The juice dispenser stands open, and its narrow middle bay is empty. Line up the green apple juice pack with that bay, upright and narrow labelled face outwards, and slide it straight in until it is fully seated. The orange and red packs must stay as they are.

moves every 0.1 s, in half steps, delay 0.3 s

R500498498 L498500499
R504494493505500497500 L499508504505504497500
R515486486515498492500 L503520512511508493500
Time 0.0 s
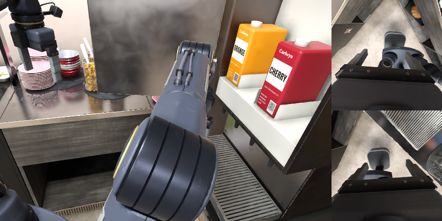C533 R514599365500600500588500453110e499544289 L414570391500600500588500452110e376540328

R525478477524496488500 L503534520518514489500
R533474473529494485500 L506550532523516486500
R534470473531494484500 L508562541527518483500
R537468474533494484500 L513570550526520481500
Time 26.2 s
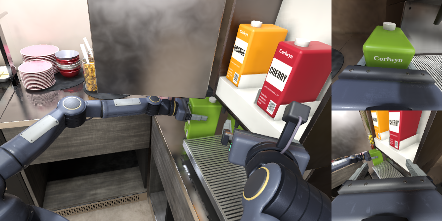C533 R549568339528529592596500471110e493575221 L546632450598516512512500401078e416614411

L403488493501500496500
L402488487
L403490477501500496500
L409488467501498496500
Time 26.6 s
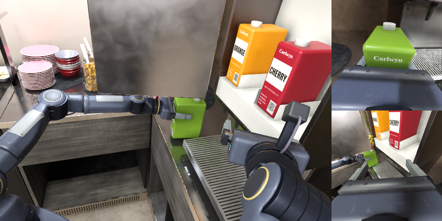C533 R549568339527529592596500471110e493575221 L527633450598516513513500401078e395612417

L419486456501496496500
L433484447501496496500
L450484438501496496500
L469480432500496494500
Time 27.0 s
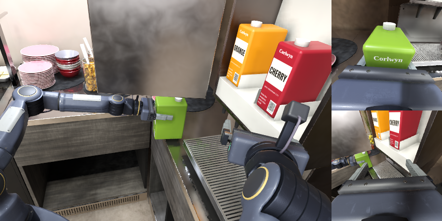C533 R549568339527529592596500471110e494575221 L507632444597516516516501401078e374610417

L480478420500496494500
L495472413501494496500e500488498
L508468407501494496500e518478500
L521462404501494496500e540478502
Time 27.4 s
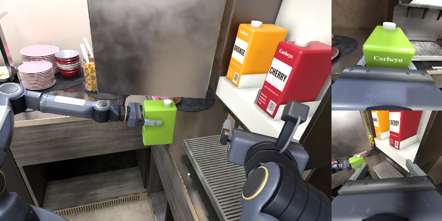C533 R549568339528529592596500471110e494575221 L499631431597516520520501402078e365608415

L529458408499494496500e552476501
L536446413501494496500e564464499
L538440420503496495500e568458491
L539430433502496493500e566450484
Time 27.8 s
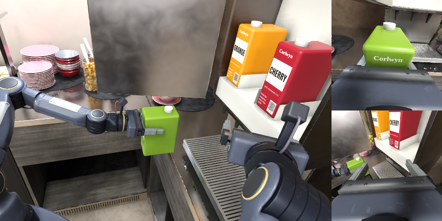C533 R549568339528529592596500471110e494574221 L502625412595516527527500404078e372600415

L539422441500496494500e562442474
L536418456503496495500e551448473
L534414465e542450469
L532414478503498495500e530454470
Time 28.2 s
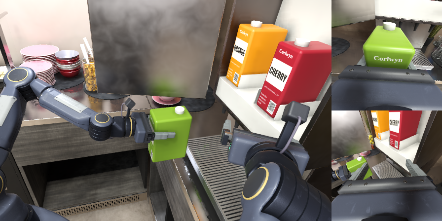C533 R549568339528529592596500471110e494574221 L511613397594516531531500405078e386587411

L531414484e525456469
L528414489e521462470
L527416493e519466470
L526416496e517468471
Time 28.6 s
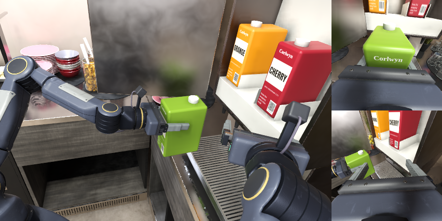C533 R549568339528529592596500471110e494574221 L519597392593516532533501406078e393576403

L527414500e520472472
L527414500e520478474
L527414500500502494500e523482476
L524416498500504494500e524486480
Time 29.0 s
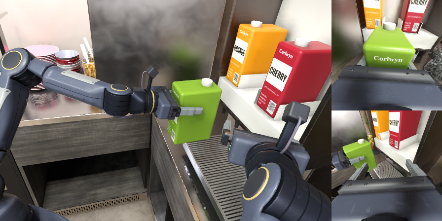C533 R549568339528529592596500471110e494574221 L526581391593516532533501405078e397568397

L525416500e529490483
L525412500503502495500e533494484
L525416500503504495500
L521424503
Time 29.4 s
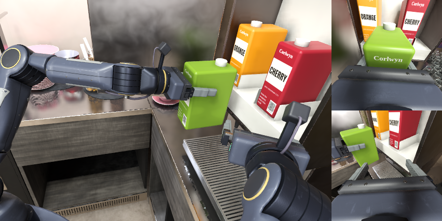C533 R549568339528529592596500471110e494574221 L533565391594516531531500405078e402565391

L516432504
L509444504
L504460501500502494500
L500474502
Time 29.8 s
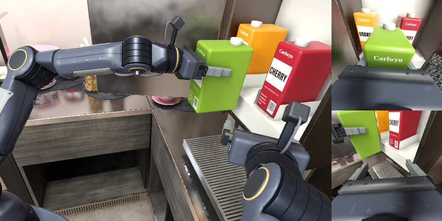C533 R549568339528529592596500471110e493574221 L539550391594516529529501404078e410564388

L496482501501500496500
hold
hold
L509488504
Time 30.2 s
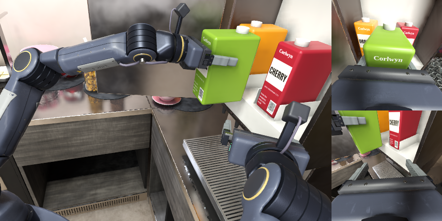C533 R549568339528529592596500471110e493574221 L540546391595515528528500404078e412565387

L526488512
L537490516501498496500
L541490515
L544488512
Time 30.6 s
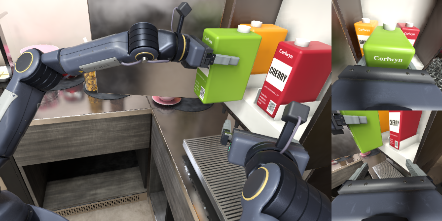C533 R549568339528529592596500471110e493574221 L544546393595515528529501404078e416566387

L547490513
L549488515
L545490514
L533494508
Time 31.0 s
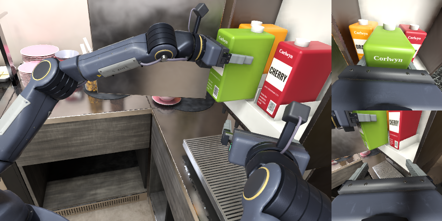C533 R549568339528529592596500471110e493574221 L555546397594515529530500404078e428571382

L519498503
L506496500
hold
hold
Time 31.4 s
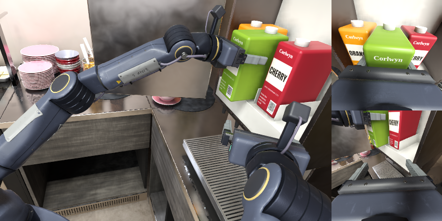C533 R549568339528529592596500471110e493574221 L564548399594515529530500405078e439576376

hold
L495490497
hold
hold
hold
